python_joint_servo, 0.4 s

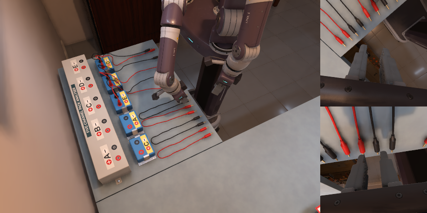R joints -54 74 1 61 -155 -64 38, 263 240 62, -47 -1 -88, 2 -100 0, 25. L joints 62 -7 32 136 -158 -25 -133, 177 337 199, 10 -14 -98, -77 -64 1, 25. Torso joints 796. Base. Camera 613 705 870, -24 -49 -84, -90 44 0
right.servo_j([-0.947, 1.286, 0.023, 1.069, -2.705, -1.110, 0.665])
right.gripper.move(0.025)
left.servo_j([1.087, -0.119, 0.561, 2.374, -2.756, -0.429, -2.326])
left.gripper.move(0.025)
torso.move(0.796)
base.move(0.000, 0.000, 0.000)

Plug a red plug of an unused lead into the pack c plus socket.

right.servo_j([-0.951, 1.298, 0.016, 1.052, -2.707, -1.119, 0.673])
left.servo_j([1.095, -0.108, 0.562, 2.362, -2.757, -0.432, -2.333])
base.move(0.000, 0.010, 0.000)
